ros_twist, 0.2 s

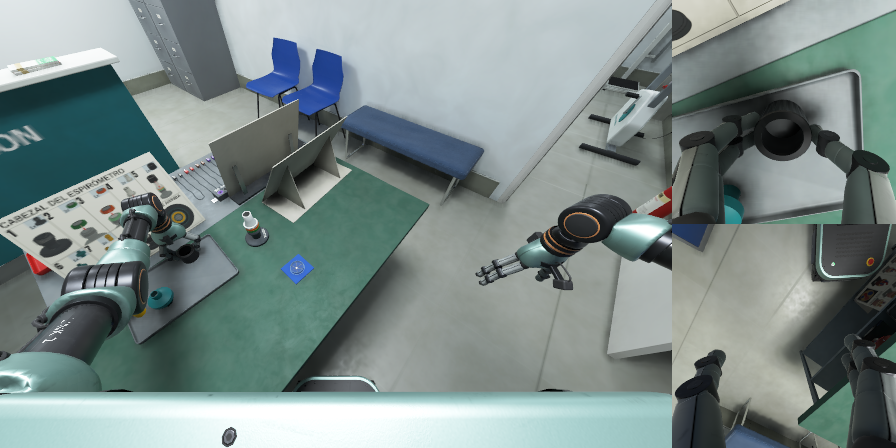R 382 -447 203, 0 0 -100, 0 100 0, 126, tips 0 -75 146, 12 74 147, -12 74 147. L 557 532 38, 0 0 -100, 44 -90 0, 51, tips 0 34 145, 12 -34 146, -12 -34 146. Base. Head 0 52. Camera 129 0 748, 61 0 -79, 0 -100 0

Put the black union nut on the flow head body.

right_twist: {linear: {x: 0.000, y: 0.000, z: 0.000}, angular: {x: 0.00, y: 0.00, z: 0.00}}
right_gripper: {position: 0.126}
right_thumb: {thumb_x: 0.000, thumb_y: 0.000, thumb_z: 0.000}
right_index: {index_x: 0.000, index_y: 0.000, index_z: 0.000}
right_middle: {middle_x: 0.000, middle_y: 0.000, middle_z: 0.000}
left_twist: {linear: {x: 0.001, y: 0.000, z: 0.014}, angular: {x: 0.00, y: 0.00, z: 0.00}}
left_gripper: {position: 0.036}
left_thumb: {thumb_x: 0.000, thumb_y: -0.020, thumb_z: -0.011}
left_index: {index_x: 0.000, index_y: 0.023, index_z: -0.007}
left_middle: {middle_x: 0.000, middle_y: 0.025, middle_z: -0.009}
cmd_vel: {linear: {x: 0.000, y: 0.000}, angular: {z: 0.00}}
head: {pan: 0.00, tilt: 0.00}
